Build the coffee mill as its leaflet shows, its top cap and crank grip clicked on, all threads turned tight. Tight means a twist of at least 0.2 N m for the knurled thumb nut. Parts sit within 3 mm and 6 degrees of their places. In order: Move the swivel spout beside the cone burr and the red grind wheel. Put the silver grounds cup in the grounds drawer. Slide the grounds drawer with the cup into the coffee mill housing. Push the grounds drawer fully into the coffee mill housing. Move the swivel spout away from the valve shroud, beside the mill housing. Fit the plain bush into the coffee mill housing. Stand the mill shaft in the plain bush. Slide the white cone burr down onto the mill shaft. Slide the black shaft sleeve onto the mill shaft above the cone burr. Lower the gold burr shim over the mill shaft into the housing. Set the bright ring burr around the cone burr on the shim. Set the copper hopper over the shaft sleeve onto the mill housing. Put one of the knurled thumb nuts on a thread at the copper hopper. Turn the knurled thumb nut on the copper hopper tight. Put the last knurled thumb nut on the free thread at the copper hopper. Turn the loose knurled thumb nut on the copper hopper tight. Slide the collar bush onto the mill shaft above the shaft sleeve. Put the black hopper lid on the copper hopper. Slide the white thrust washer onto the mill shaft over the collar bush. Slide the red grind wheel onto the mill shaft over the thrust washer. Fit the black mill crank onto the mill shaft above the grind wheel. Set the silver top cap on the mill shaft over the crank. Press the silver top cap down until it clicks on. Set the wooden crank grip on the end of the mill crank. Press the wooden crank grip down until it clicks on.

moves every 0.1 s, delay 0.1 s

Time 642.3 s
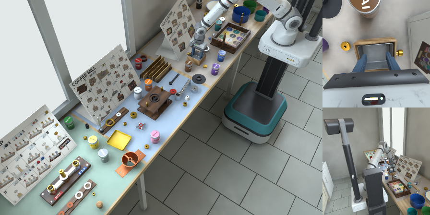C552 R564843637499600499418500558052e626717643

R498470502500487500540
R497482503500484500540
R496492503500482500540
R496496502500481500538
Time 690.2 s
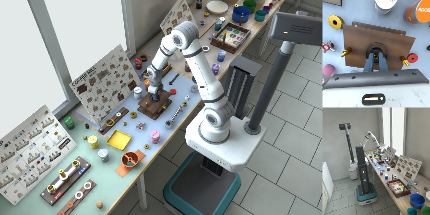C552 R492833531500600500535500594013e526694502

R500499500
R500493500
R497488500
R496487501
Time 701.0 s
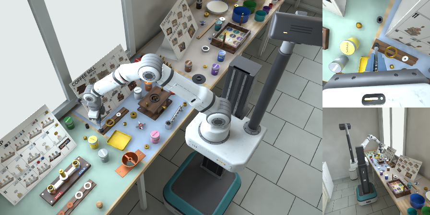C552 R416824483499600500512500599007e492713473

R526457517
R536466523
R541474526500499500500
R543479527
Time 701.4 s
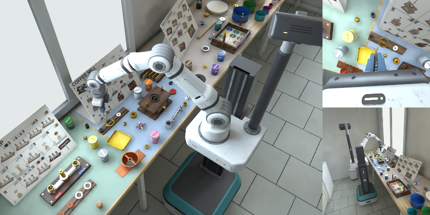C552 R428806491499600500512501599007e507697476

R544479528
R544479528
R544479528
R544480528
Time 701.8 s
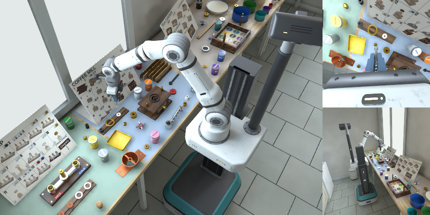C552 R446797502499600499511501599007e522688478

R544480528500499499500
R545481528
R545483528
R545486529501499500500
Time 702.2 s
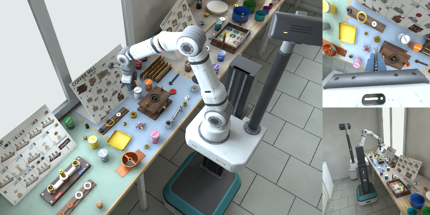C552 R462790512499600499510501599007e533683479

R545489529
R546497529
R544508528
R534526522
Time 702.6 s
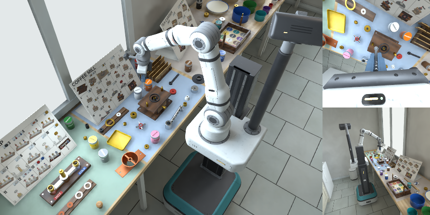C552 R483787526499600500510500600007e547678480

R523542516
R513551509500499499500
R507550505
R503539501
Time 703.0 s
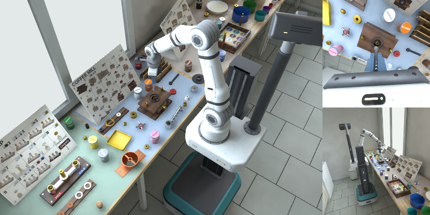C552 R491801532499600499509501600007e543681486

R501525500
R501512499
hold
hold
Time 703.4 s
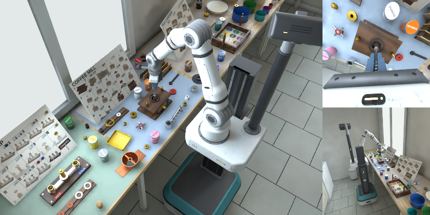C552 R492813532499600500509501600007e537684492

hold
hold
R499499501
R499500501501501500500
R499502500
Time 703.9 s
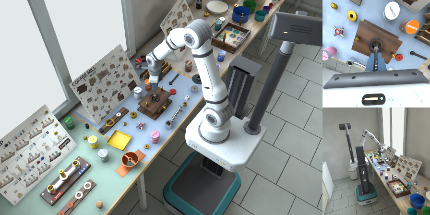C552 R492813532499600500509500600007e537684491

R499504499
R500506500
R500507500
R500507500
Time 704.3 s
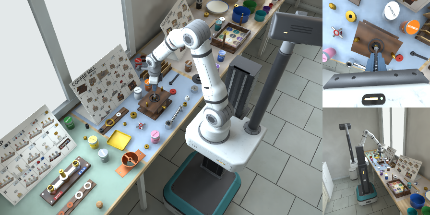C552 R492815532499600501510500600007e536685492

R500506499
R500506500
R500505500
R500503500
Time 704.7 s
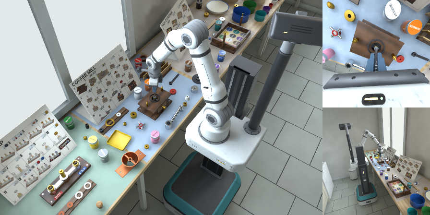C552 R492818532499600500510500600007e535686494

hold
hold
R500500500500500500519
hold
hold
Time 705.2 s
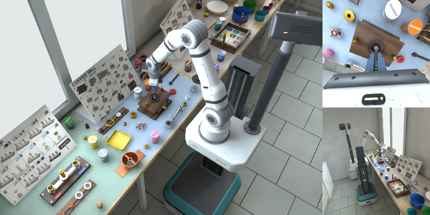C552 R492818532499600500510500600008e534686494

hold
hold
hold
hold
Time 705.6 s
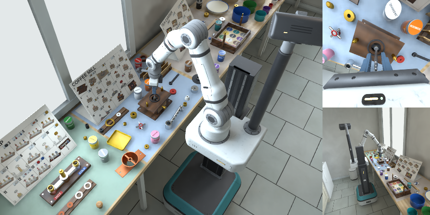C552 R492818532499600500510500600026e534686494

hold
hold
R500493500
R500483500
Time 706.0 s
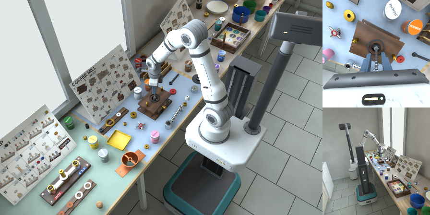C552 R492818532499600500510500600026e535686494

R500468500
R502460500500499500520
R513464503499496497500
R526477506499493493500
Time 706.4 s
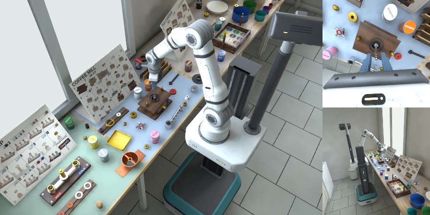C552 R492807532499600501509499600027e541682488

R537499510499490489500
R543516511500488487500
R546526511501488486500
R546527512502487487500
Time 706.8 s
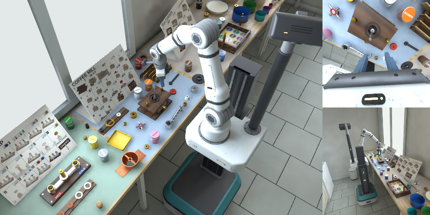C552 R508806536515599501494500600046e544682490

R547527512502487487500
R546527513502487487500
R546527513503488487500
R546527513504488487500
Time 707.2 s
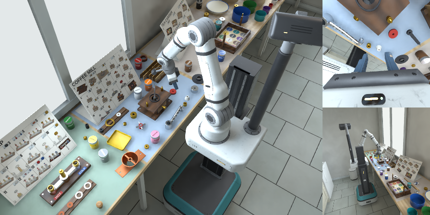C552 R527817542532595508476500597046e541685498

R542529512504488488500
R536530511504489490500
R524526507503493493500
R512519503502496496500
